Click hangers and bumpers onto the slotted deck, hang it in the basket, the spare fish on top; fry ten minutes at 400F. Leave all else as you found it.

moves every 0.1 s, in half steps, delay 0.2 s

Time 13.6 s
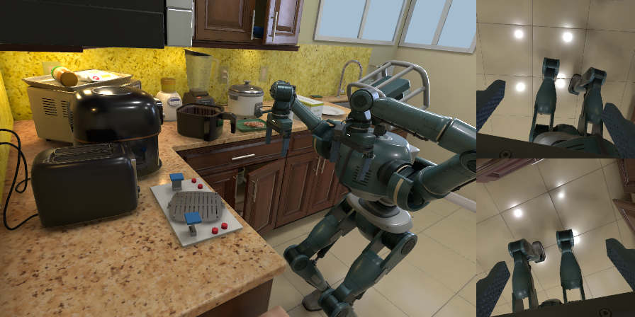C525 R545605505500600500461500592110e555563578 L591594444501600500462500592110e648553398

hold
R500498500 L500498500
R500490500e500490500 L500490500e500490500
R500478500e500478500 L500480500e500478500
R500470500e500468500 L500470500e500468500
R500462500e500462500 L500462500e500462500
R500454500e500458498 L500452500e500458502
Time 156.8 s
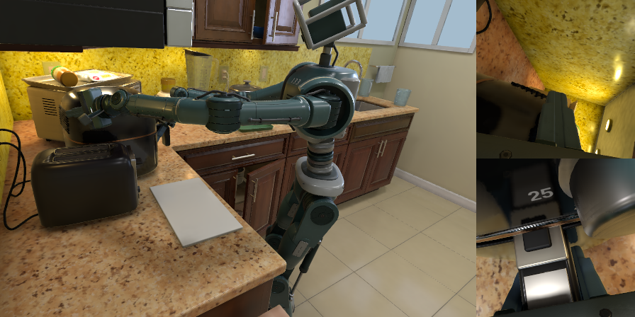C525 R420614530457583464436500577036e510580582 L377572464410530530472405514000e495548418

hold
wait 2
L495504497
hold
hold
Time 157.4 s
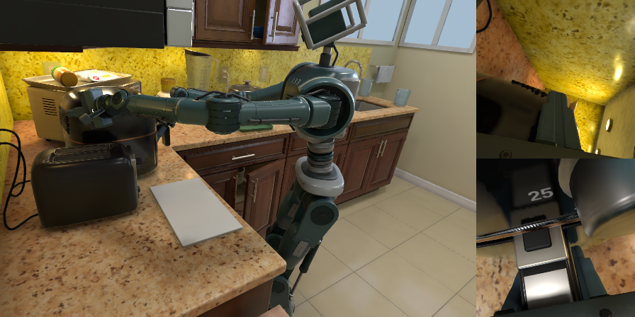C525 R420614530457583464436500577036e510580582 L377571464410530530472405513000e495548418

hold
L498504500
R490500492502504498500 L500504502
R488500490504504497500 L501504504
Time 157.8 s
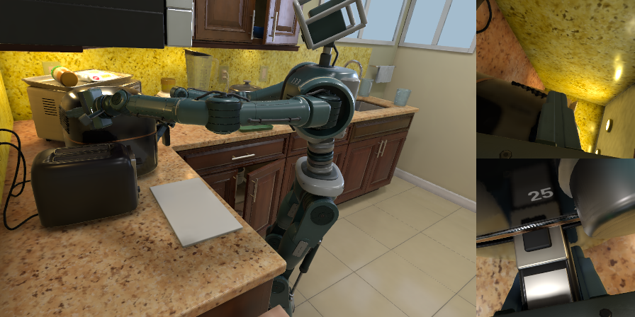C525 R420614530457583464436500577036e510580582 L377572464410530530472405514000e495548418

L500502502
R488500490 L500504502500500500500
L501504504
R490500490503502495500
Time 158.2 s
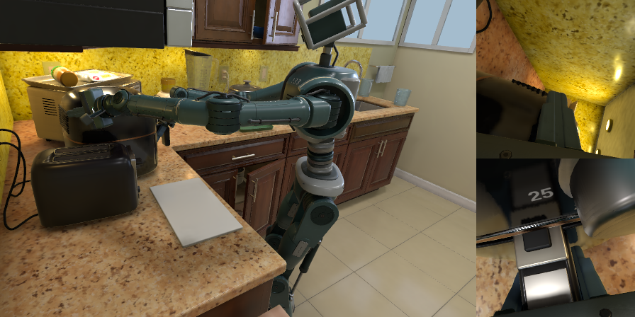C525 R420614530457583464436500577036e510580582 L377572464409530529473405514000e495549418

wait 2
R490502490504502497500
R488504490502502498500 L501504506
R488506490502502500500
R486506490500502500500 L501504508
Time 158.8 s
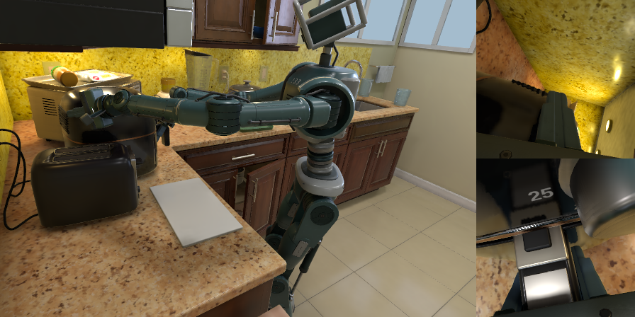C525 R420614530457583464436500577036e510580582 L377571464409530529473405514000e495549418

hold
hold
R486508488 L501506508
R484508489 L502506510
R481508487
